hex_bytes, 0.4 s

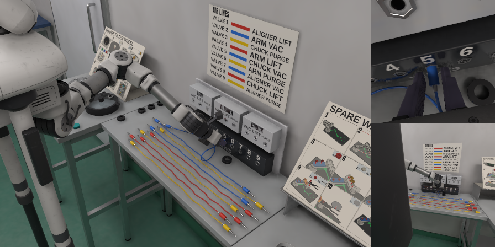R 140 863 1167, 55 71 44, 62 0 -78, 23. Camera 917, 0 55 83, 100 1 0

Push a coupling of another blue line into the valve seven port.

8608B45EE6967FC96BCB8
